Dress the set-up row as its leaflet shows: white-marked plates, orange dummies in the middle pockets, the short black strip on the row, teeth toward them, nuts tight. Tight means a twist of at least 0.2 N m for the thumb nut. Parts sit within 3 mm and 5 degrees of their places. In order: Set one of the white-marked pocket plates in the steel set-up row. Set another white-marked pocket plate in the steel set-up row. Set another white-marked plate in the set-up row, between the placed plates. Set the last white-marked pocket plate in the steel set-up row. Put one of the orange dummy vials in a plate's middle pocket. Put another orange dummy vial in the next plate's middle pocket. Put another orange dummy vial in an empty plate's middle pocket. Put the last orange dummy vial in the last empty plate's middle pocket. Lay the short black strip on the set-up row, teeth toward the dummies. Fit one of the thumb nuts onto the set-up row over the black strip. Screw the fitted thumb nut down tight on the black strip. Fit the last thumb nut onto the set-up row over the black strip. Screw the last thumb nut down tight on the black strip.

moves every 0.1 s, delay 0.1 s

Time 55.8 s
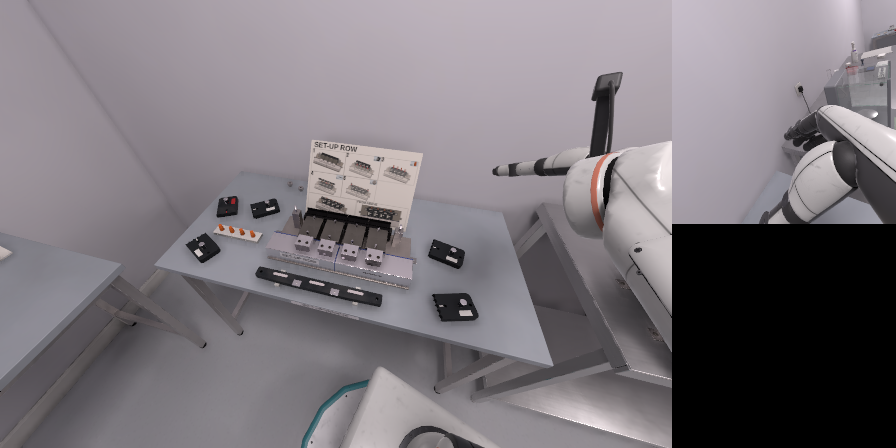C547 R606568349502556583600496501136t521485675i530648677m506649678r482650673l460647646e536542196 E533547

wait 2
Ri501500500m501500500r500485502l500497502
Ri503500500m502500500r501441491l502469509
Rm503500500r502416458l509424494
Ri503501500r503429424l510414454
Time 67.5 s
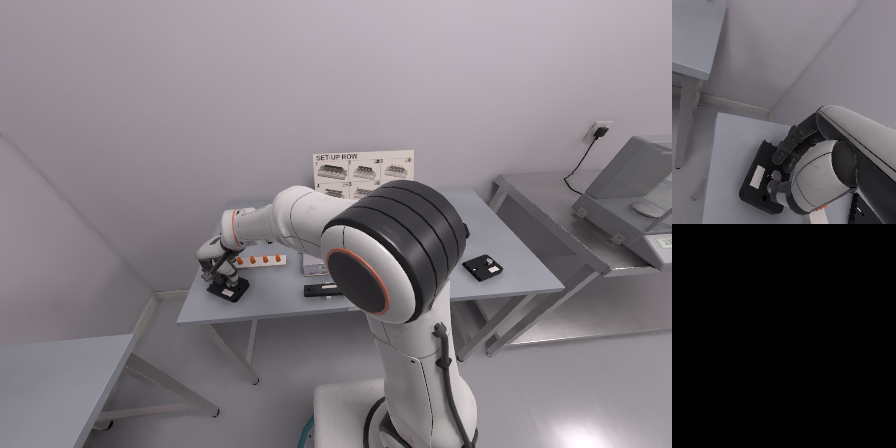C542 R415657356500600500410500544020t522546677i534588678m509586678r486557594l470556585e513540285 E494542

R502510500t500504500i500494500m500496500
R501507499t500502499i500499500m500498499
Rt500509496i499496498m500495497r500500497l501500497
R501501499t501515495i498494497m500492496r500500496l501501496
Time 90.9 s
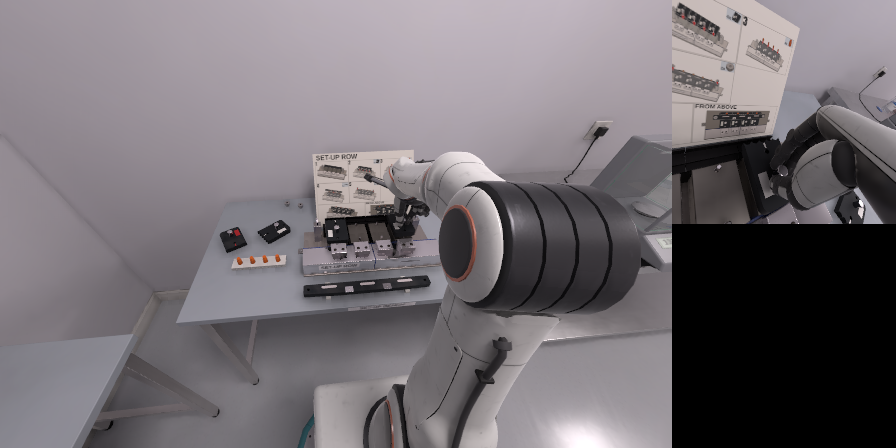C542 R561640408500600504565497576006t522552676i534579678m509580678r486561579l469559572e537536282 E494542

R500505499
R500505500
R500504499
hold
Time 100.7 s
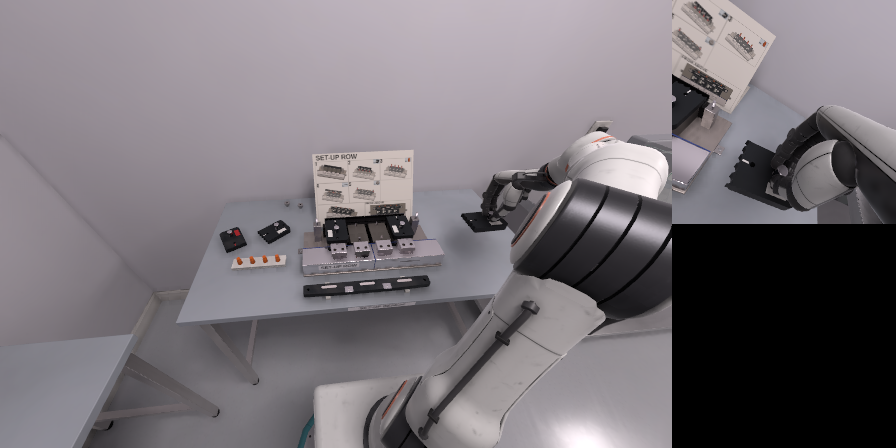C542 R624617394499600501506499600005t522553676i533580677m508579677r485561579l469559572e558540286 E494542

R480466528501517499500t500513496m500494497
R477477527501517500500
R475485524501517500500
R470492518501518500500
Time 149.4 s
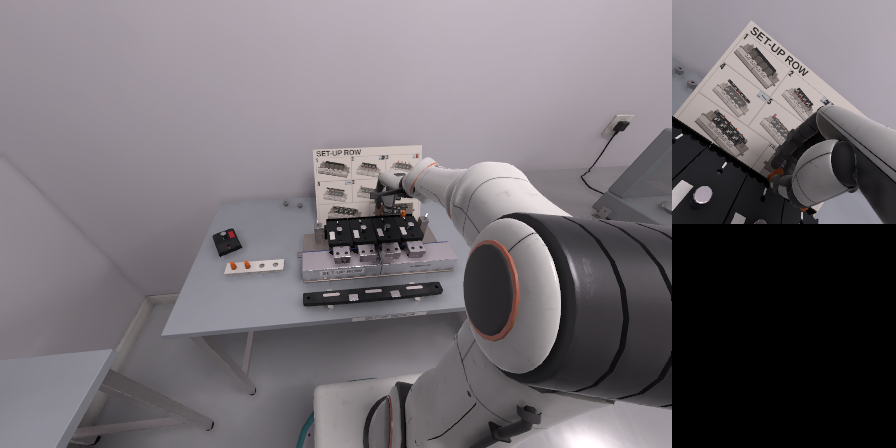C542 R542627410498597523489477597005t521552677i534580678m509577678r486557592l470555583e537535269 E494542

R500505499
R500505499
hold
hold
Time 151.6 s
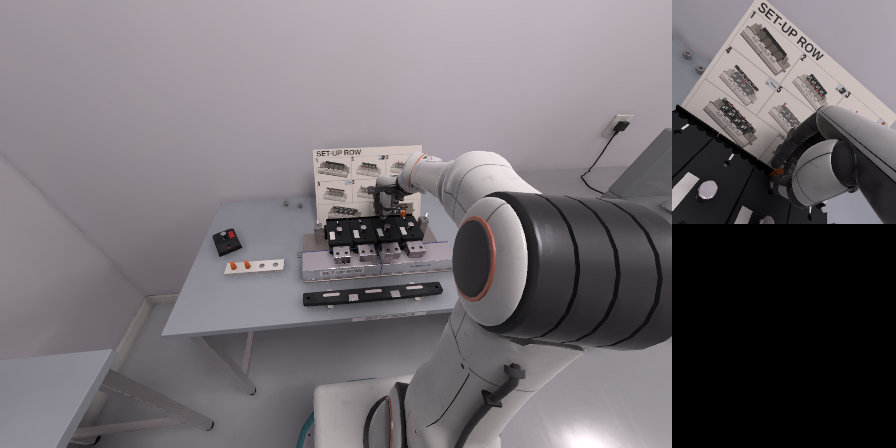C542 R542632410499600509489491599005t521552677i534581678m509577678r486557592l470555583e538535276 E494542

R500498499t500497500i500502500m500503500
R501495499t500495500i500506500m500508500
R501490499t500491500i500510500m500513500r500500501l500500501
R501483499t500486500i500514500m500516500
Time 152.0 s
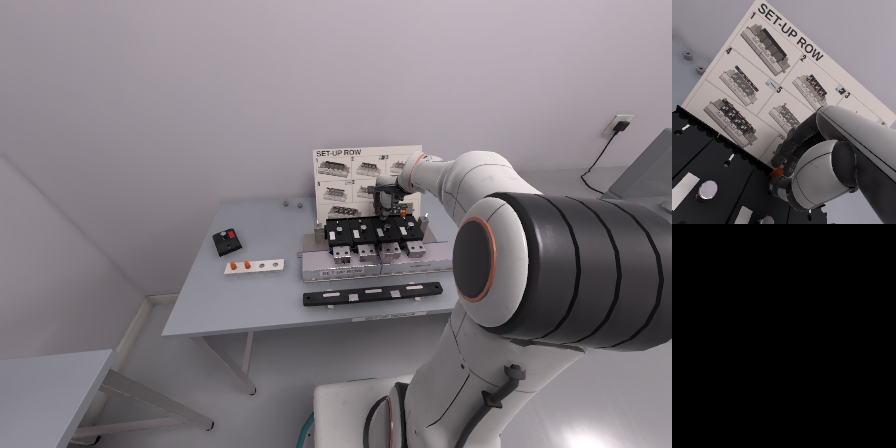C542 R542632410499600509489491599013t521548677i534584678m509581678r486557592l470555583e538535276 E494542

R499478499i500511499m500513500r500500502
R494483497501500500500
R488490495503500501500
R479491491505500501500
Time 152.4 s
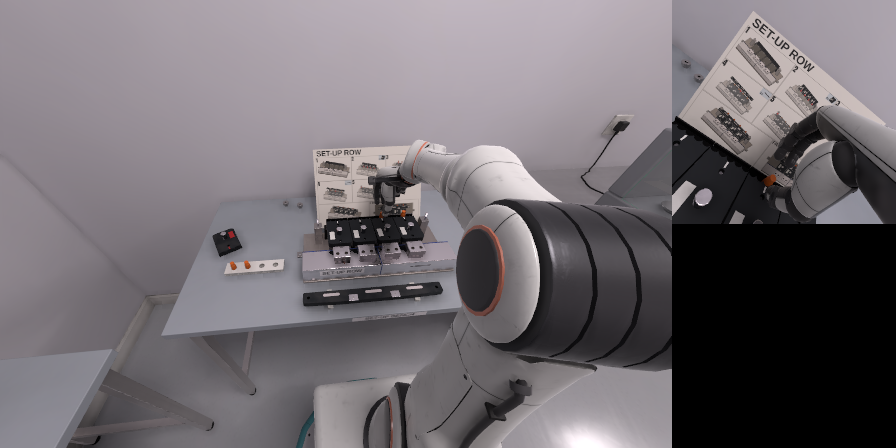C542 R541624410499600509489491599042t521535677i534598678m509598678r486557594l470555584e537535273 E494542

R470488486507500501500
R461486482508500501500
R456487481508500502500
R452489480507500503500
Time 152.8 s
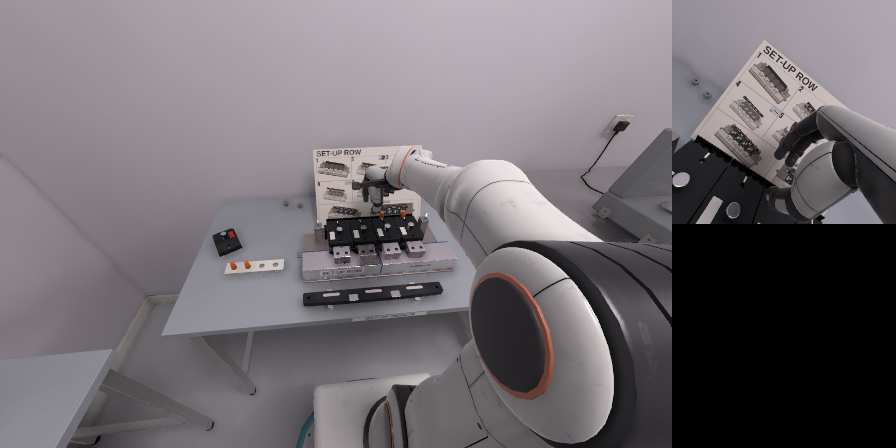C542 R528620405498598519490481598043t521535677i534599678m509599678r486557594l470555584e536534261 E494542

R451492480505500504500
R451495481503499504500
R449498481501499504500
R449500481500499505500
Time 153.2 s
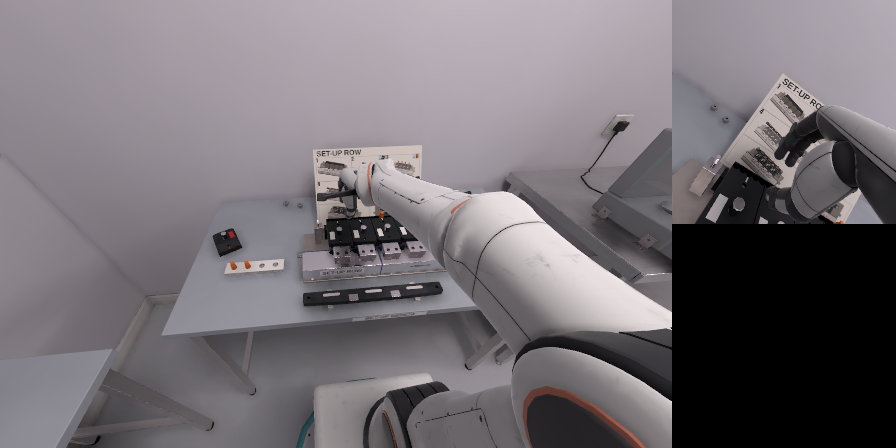C542 R507616397494596528490471595043t521535677i534599678m509599678r486557594l470555584e538535251 E494542

R450501481500499505500
R451502482500500504500
R450505482499500503500
R451510483497499502500
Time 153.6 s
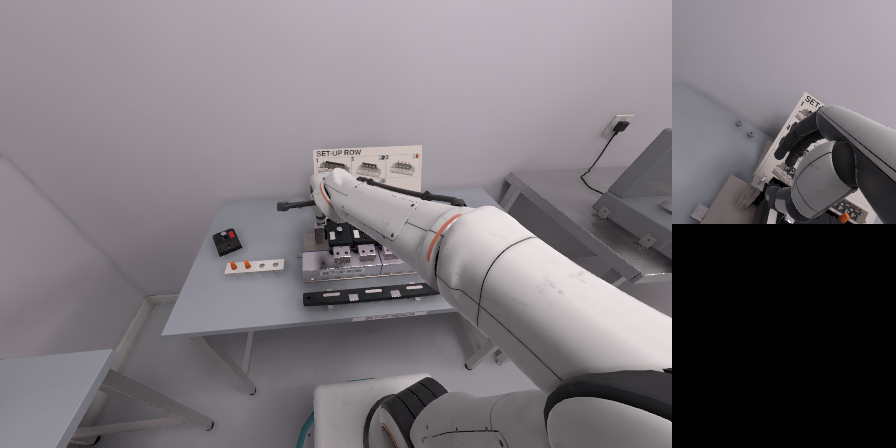C542 R485616389489595529492470595043t521535677i534599678m509599678r486557594l470555584e542535250 E494542

R453514484496499501500
R453518484495500499500
R454521484494500498500
R455521485494500497500
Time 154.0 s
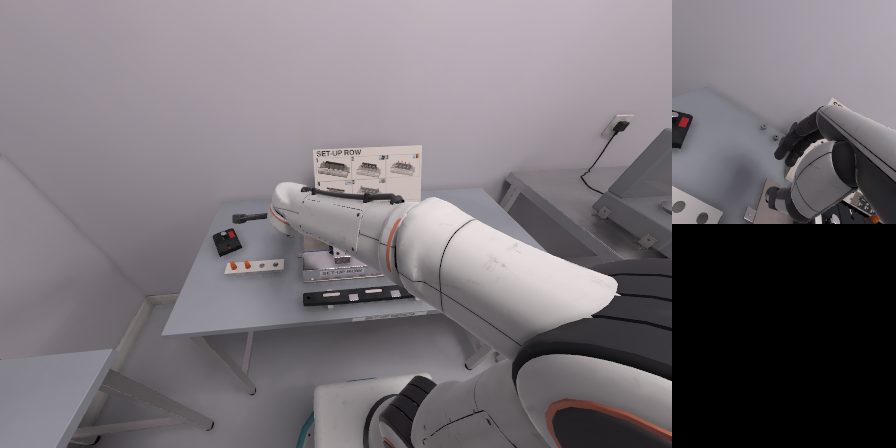C542 R464622382490596525492474596043t521535677i534599678m509599678r486557594l470555584e539534259 E494542

R455521485494500497500
R454522484493499497500
R456521485494499497500
R462518487495500498500
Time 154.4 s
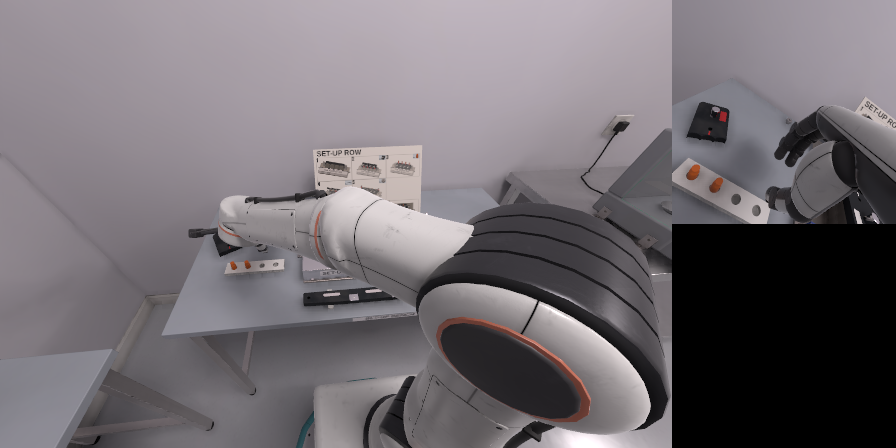C542 R444632374496599516491484598043t521535677i534599678m509599678r486557594l470555584e528535270 E494542

R467516488495500499500
R478510492497499499500
R486506495498499500500
R494502498
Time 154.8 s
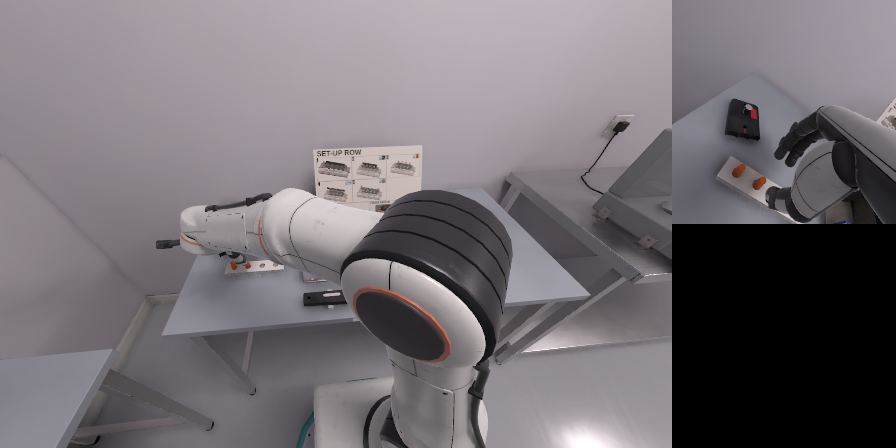C542 R429639369500600510491490599043t521535677i534599678m509599678r486557594l470555584e516538276 E494542

hold
hold
R501499499500500500500
R501499499
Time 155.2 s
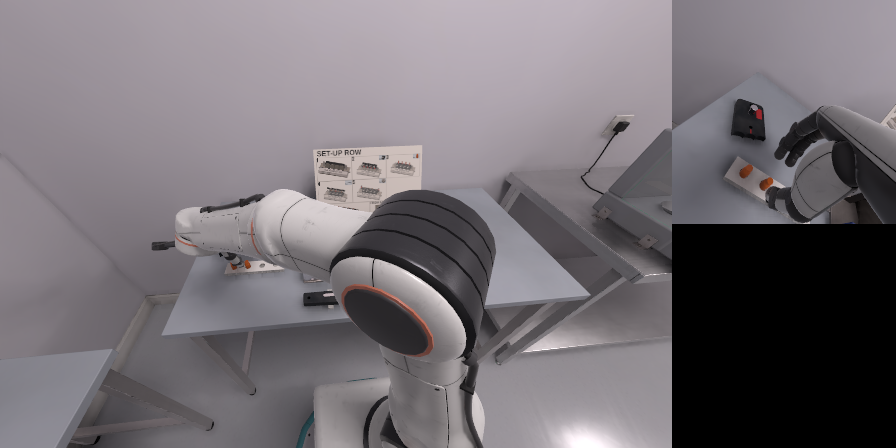C542 R427640369499600509491491599043t521535677i534599678m509599678r486557594l470555584e515538277 E494542

hold
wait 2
R502499500
hold
R502499500
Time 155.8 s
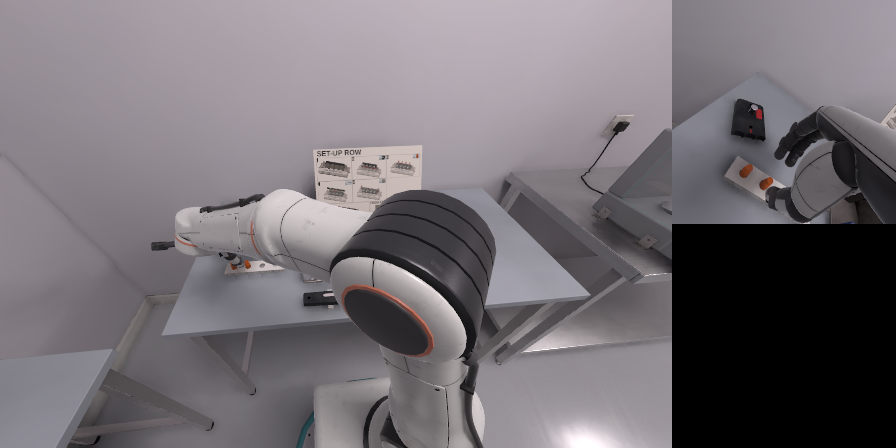C542 R427640369499600509491491599043t521535677i534599678m509599678r486557594l470555584e515538277 E494542

hold
R501499500
hold
R501504500t500508499i500497500m500495500
R501513499
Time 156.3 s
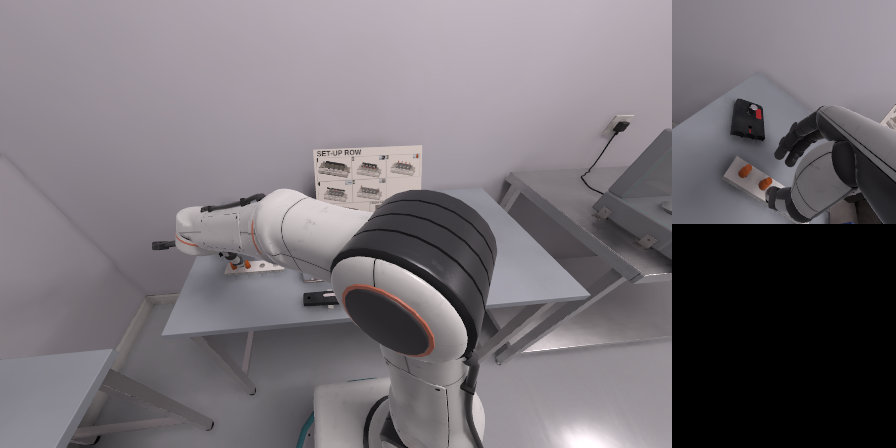C542 R428640369499600509491491599043t521535677i534599678m509599678r486557594l470555584e515538277 E494542

R501519499t500507500i500497501m500495500
R501518499t500503500i500497500m500495500
R501513499t500502500i500496500m500495500
R501509499t500503500i500495500m500495500
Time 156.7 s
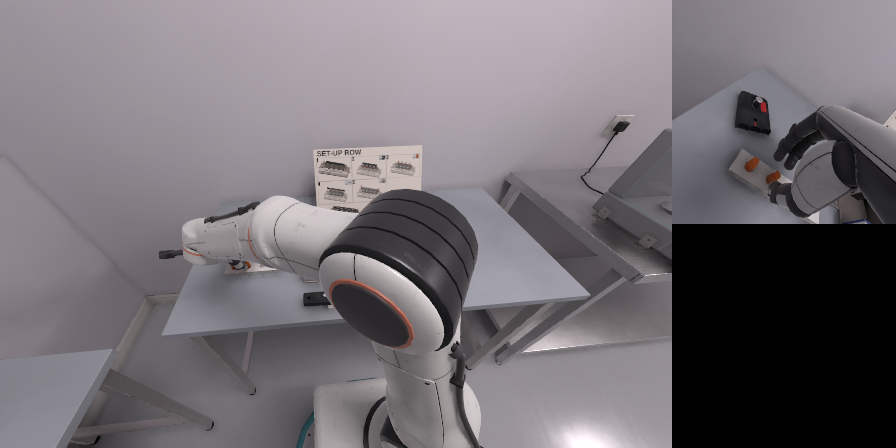C542 R428647369499600508491492599029t521543676i534594678m509592678r486557594l470555584e513539278 E494542

R501506499t500503500i500496500m500495500
Rt500503500i500495500m500495500
Rt500504500i500495500m500495500
Ri500495500m500495500
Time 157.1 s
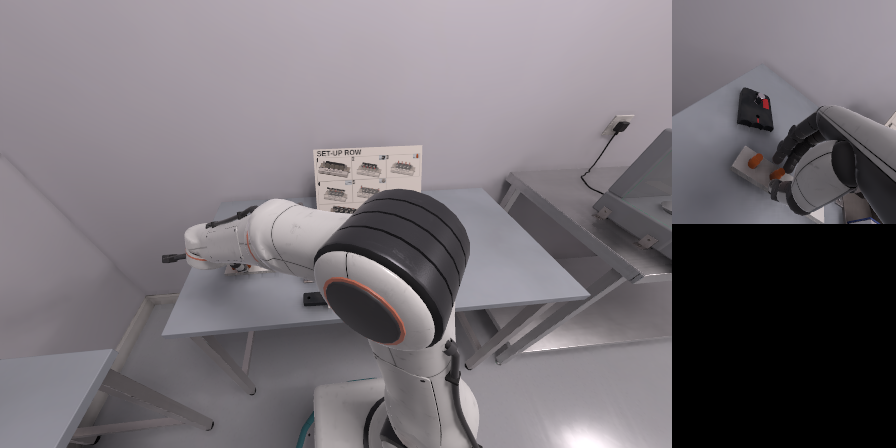C542 R428650369499600509491491599020t521546676i534589678m509585678r486557594l470555584e512539279 E494542

R501499500t500504500i500495500m500495500
Rt500504500i500495500m500496500
Rt500504500i500495500
Rt500501500i500498500m501500500
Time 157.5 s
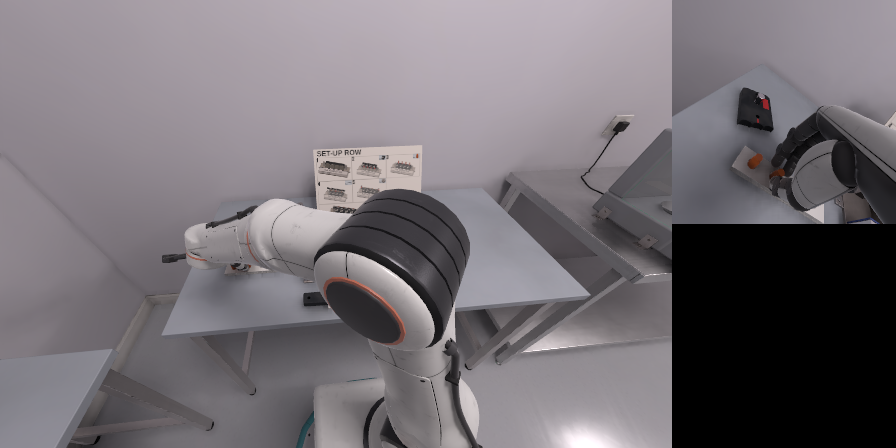C542 R428650369499600509491491599009t522551677i534582678m509580678r486557594l470555584e512539279 E494542

Rt500507498i499497499m500496498r500500498l501500499
Rt501510496i499496498m500494497r500500496l501501496
Rt500506498i499498499m499496498r500500496
Rt500506498i499497499m500496499r500500496l501501496
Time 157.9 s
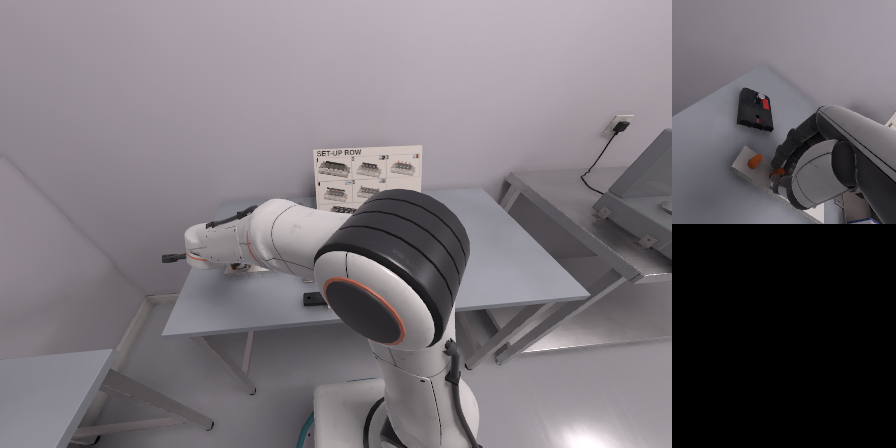C542 R428650369499600509491491599004t522554676i534580677m509579677r486557591l470556582e512539279 E494542

R501496500t500508497i499496498m500495498r500500496l501501497
R501490500t500510497i499495498m500495498r500500496l501501497
R501479499m499495498r500501496l500501497
R501469499t500511497i499495499m499494498r500501496l500501497
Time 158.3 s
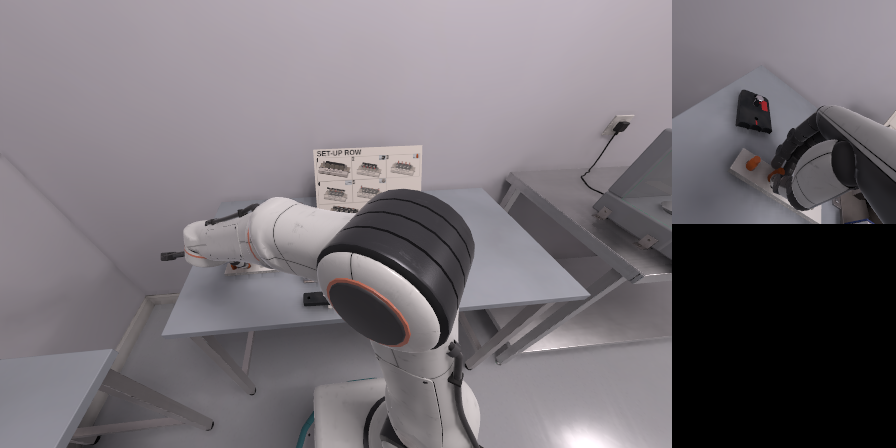C542 R428647369499600509491491599004t522554675i533580677m509578677r486557586l470557578e512539279 E494542

R501467499t501512496i499494498m500494497r499501496l500501497
R501472500t501513496m500494497r499501496l500501497
R501482500i499493498m500494497
R501491500t500513496m500493497r500502498l500501498
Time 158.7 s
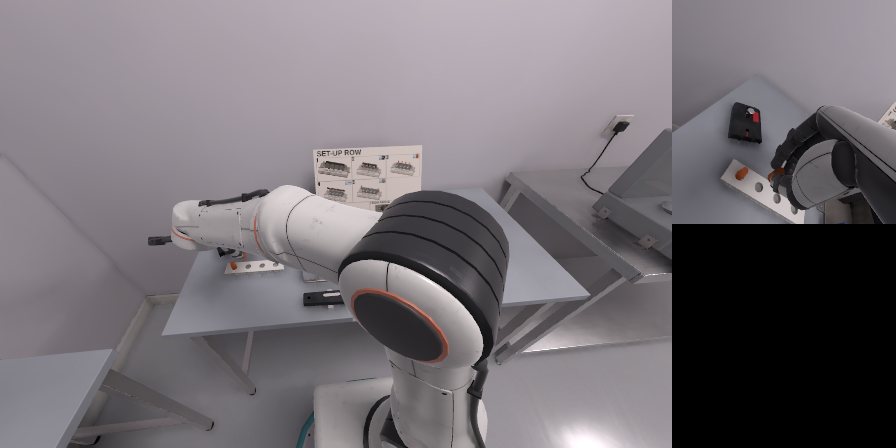C542 R428635369499600509491491599002t522555676i534579677m509577677r486558581l470559574e517537276 E494542

Rt500512496
hold
Rt500510497i499495498m499495498r499502499
R504497501t500508498i499496499
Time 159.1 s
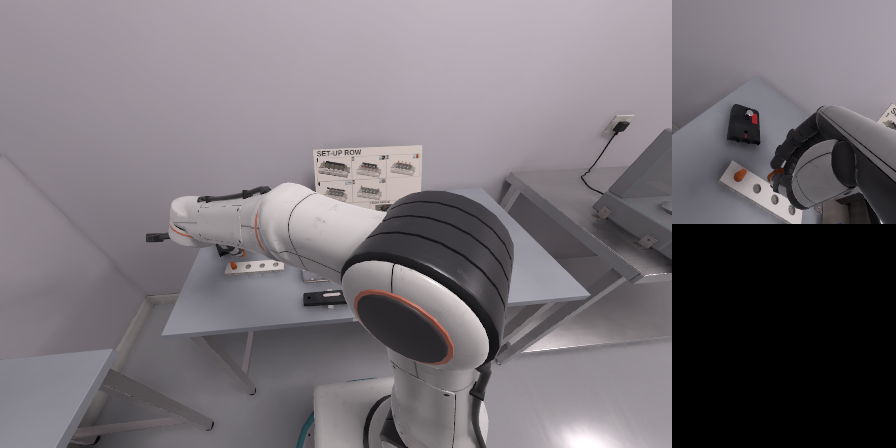C542 R428634369499600509491491599002t522554676i534579678m509577677r486560580l469559572e517537276 E494542

R509494503m499496498
R517490506501500500500t500507498i499497499
R527485510
R536479514502500501500t499505498m500497499
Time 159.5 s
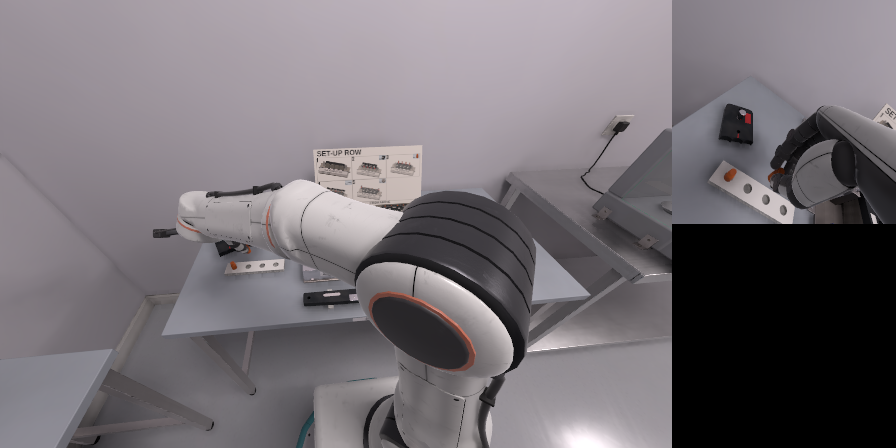C542 R433631371500600509490491599003t522554676i534579678m508577677r485561580l469560572e520537274 E494542

R543476516i499497499
R545474517502500500500m500498499
R546474518502500499500t500506498m500497499
R547476518502500499500
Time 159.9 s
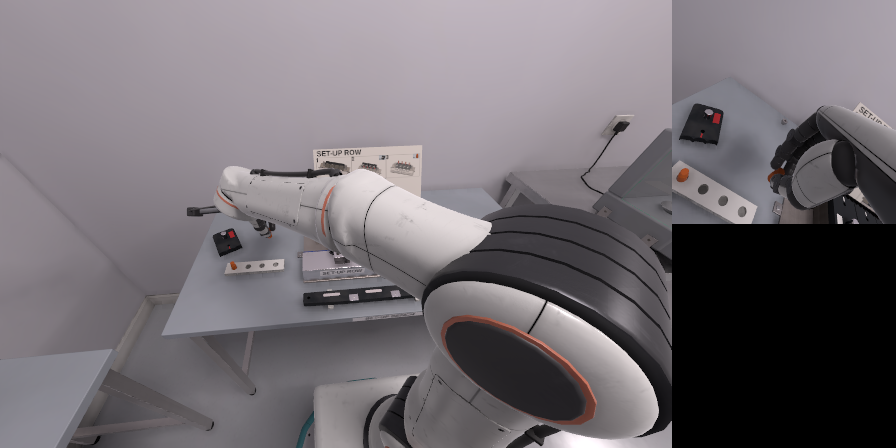C542 R451620378498599512490488599003t522554676i534579678m508577678r485561580l469560572e530535268 E494542

R548478519502500500500t500508498
R548483519503500500500m500496498
R550489520t500507498
R552497520503501499500
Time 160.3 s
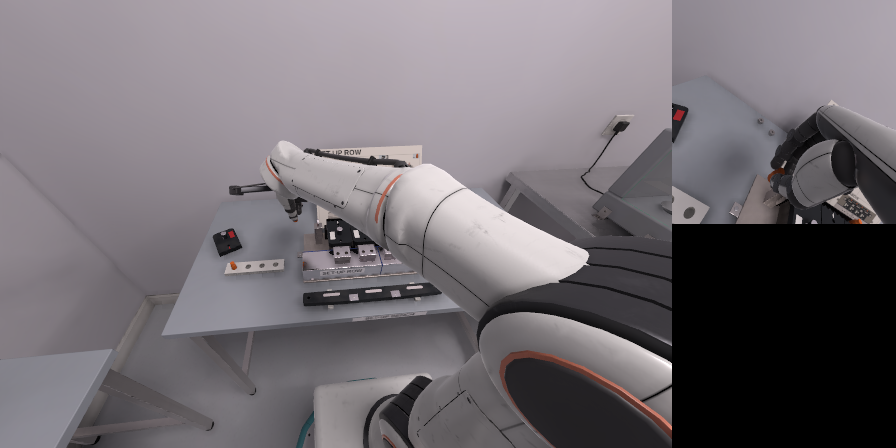C542 R472612387498599515489485598003t522554676i534579678m508577678r485561580l469560572e537534261 E494542

R550503520
R550509519503500500500t499505499m500497499
R550514520503500500500
R549517519
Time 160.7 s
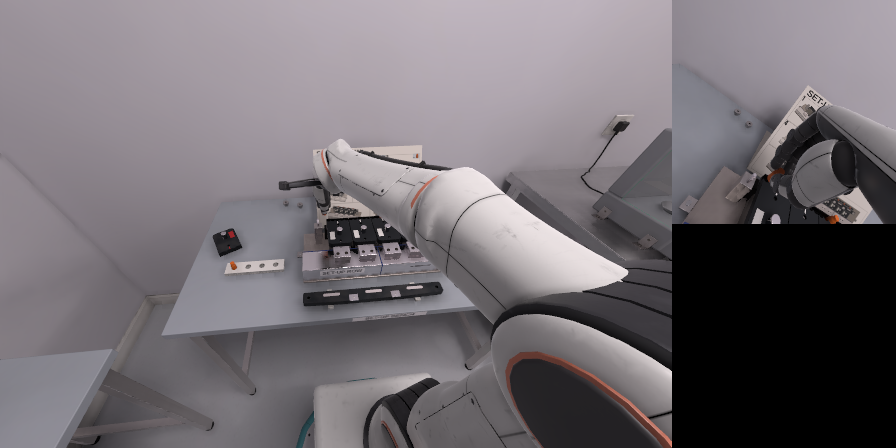C542 R494614396497598518489482598003t522554676i534579678m508577678r485561580l469560572e538534258 E494542

R550519519503501499500i499498499m500498499
R547519518t499504498
R540517515502501500500t499503499i500499500r500500501l500499501
R532513512502500500500t499502499m500498499r500499502l501499502
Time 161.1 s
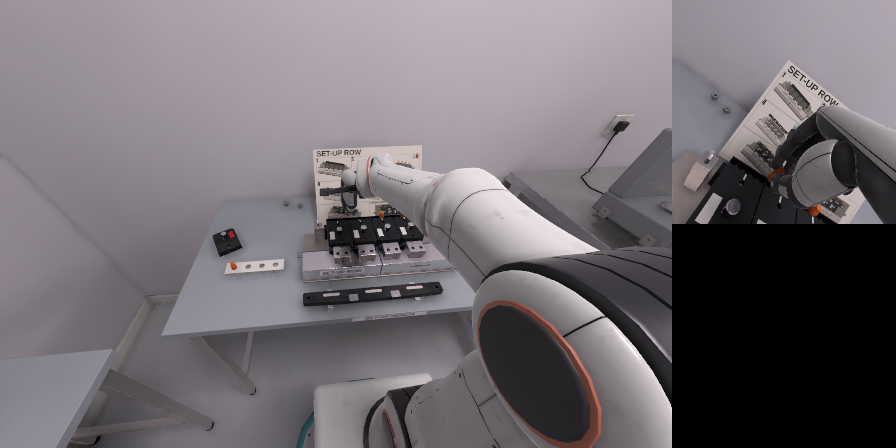C542 R514623404497598520490480597004t522553676i533580678m508578678r485561580l469559572e536534261 E494542

R522509508502500499500t500505499i500497499
R513505504r500500499l501500500
Ri499498499
Rt499504498
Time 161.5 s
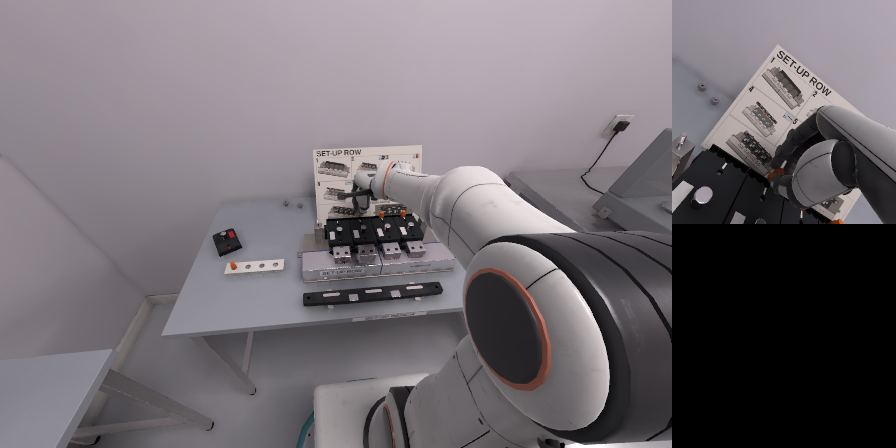C542 R522626408497598522489478597004t522553676i534579678m509578678r486560581l469559573e536534265 E494542

R500500499t499503499
Rr500500501
Rt500505498m500497498
Rt500506498i500497499r500501499
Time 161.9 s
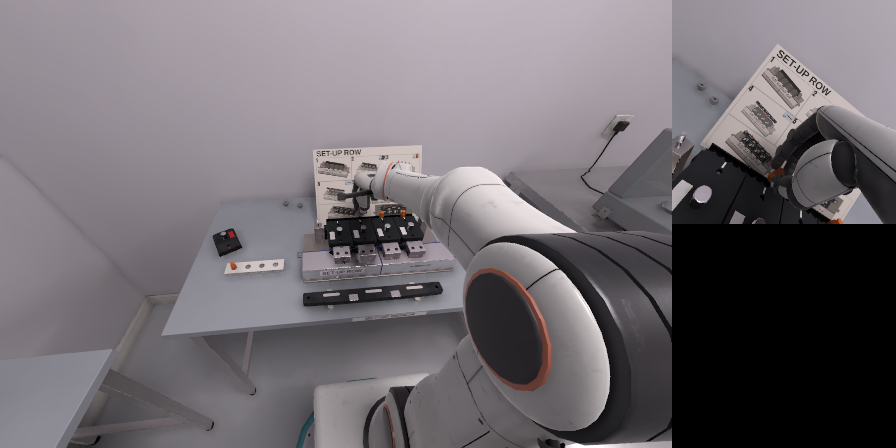C542 R522626408498597522490478597004t521553676i533579678m508578678r486560581l469559573e536534265 E494542

hold
R500500499t500508498i499496499m500496499
R499500499t500509497m500496498l500501499
Rt500510497i499495498m500495498
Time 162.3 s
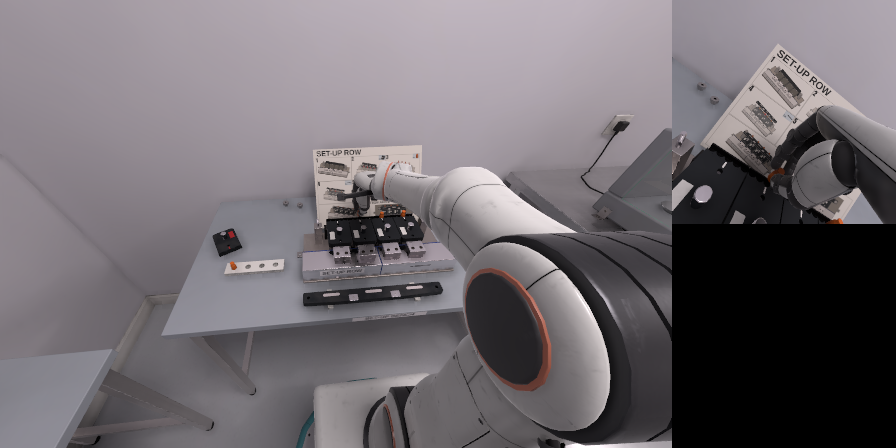C542 R522626408498597522490478597003t522554676i534579678m509577678r486561580l469559573e536534265 E494542

Rt500508498
Ri499496498
Rt500507498i499497499m500496498
R501502499
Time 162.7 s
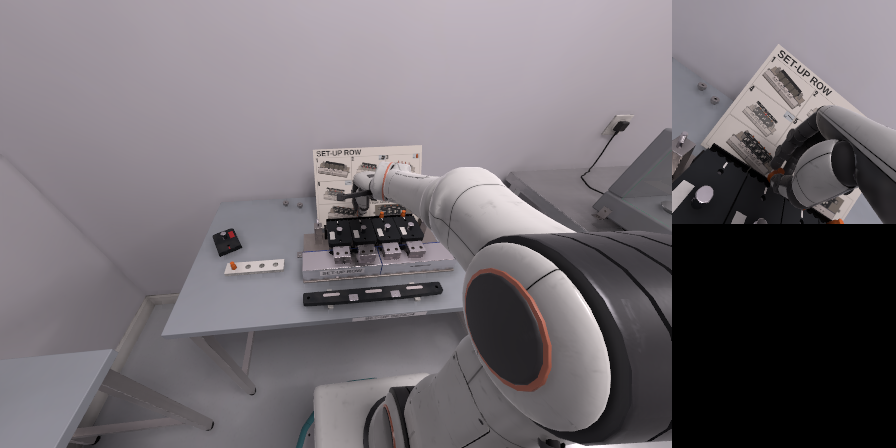C542 R522626408498597522490478597003t522554676i534579677m509577678r486561580l469560572e536534265 E494542

R501506500
R501507500t500506498
R500504500
R500501499
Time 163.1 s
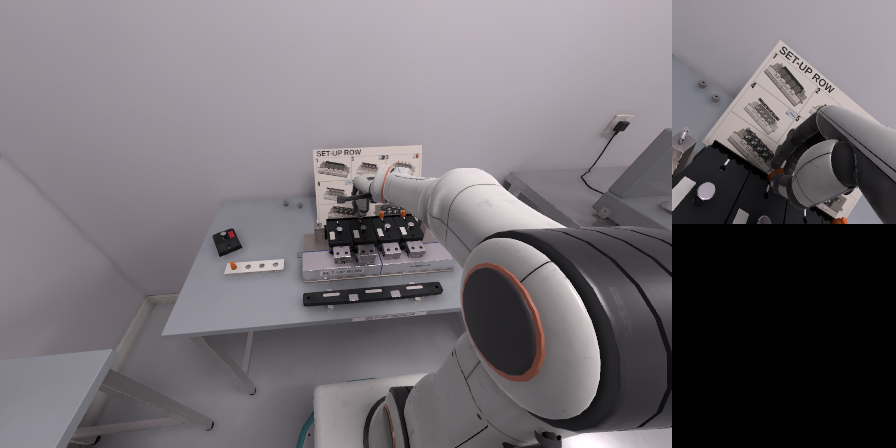C542 R522629408498598522490478597003t522554676i534579677m509577678r486561580l469560572e536534266 E494542

Rm500497499
R501500497
R501500495
R501499496499500500500
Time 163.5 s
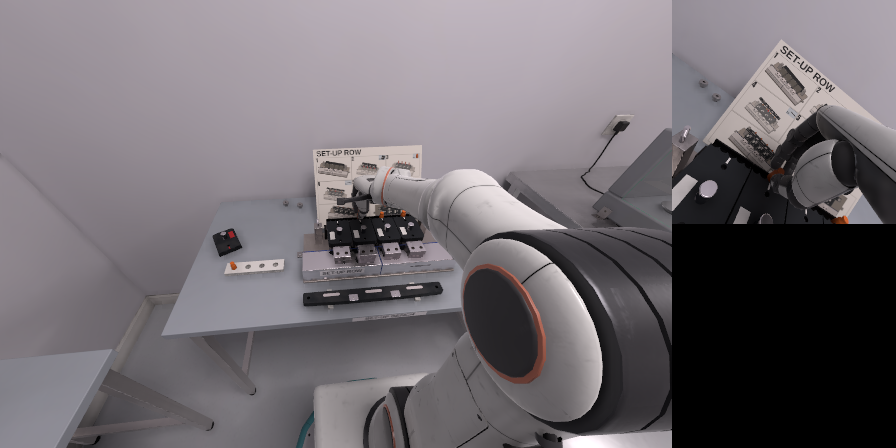C542 R522629407498597522489478597003t522554676i534579677m509578678r486561580l469560572e536534266 E494542

R500500499497500500500
R500502503494500500500
R500502504491500499500
R500503504492500499500
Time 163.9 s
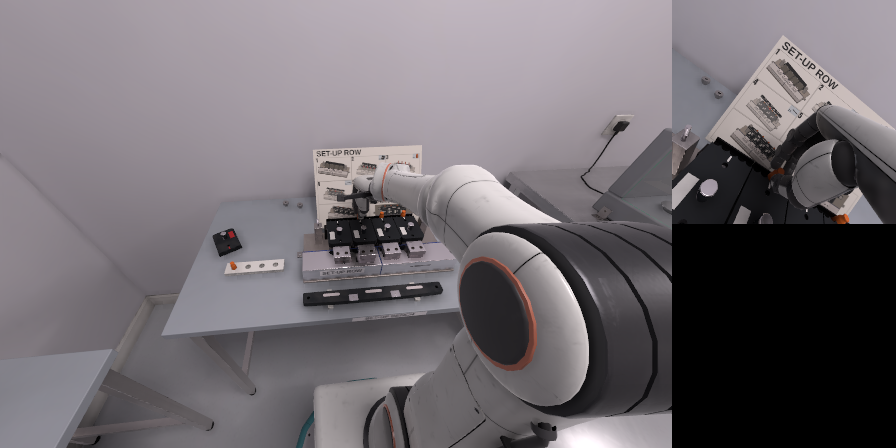C542 R522630407498599516489484598003t522554676i534579678m509578678r486561580l469560572e536534268 E494542

R500504503494500499500
R500505501
R500504500
hold
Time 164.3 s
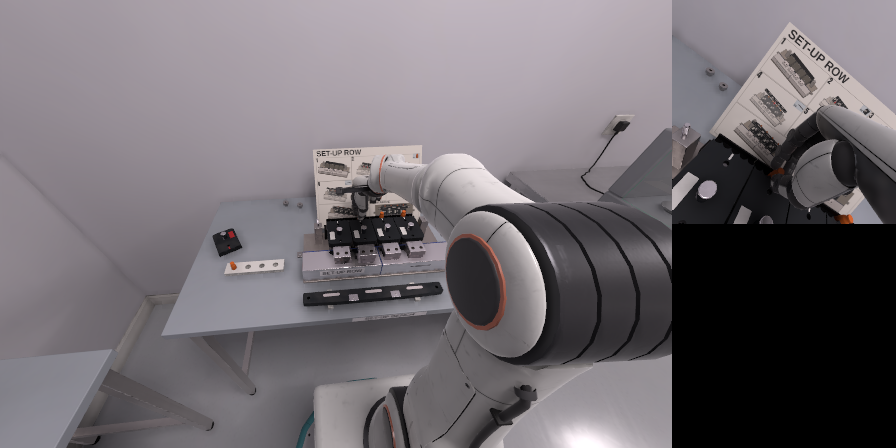C542 R522632408499600508489492599003t522554676i534579678m509578678r486561580l469560572e535535273 E494542

hold
hold
Rt500503499i500499499m500498499
R500498499t499500500i500499500m500499500
Rt500499500i500501500m500501500
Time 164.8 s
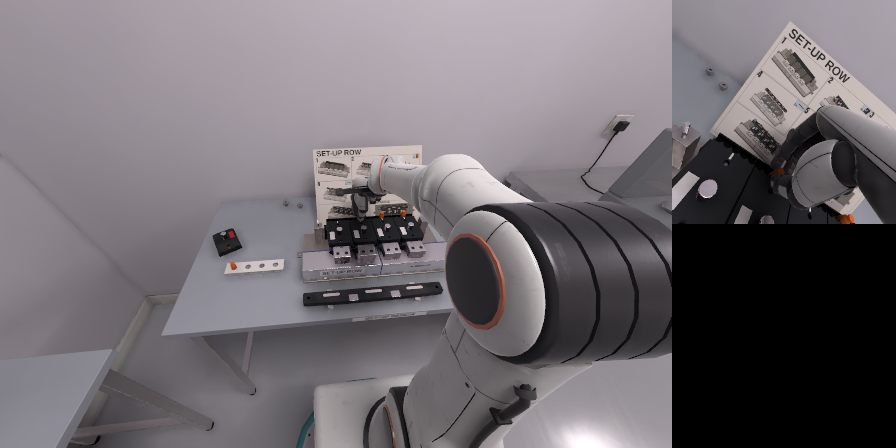C542 R522632408499600509489491599004t522553676i534579677m509578678r486561580l469560572e535535273 E494542

Rt500498500i500502500m500502500
Rt500498500i500503500m500503500
R501498500t500497500i500503500m500504500
R501495499t500492500i500509500m500511500r500497504l501498504
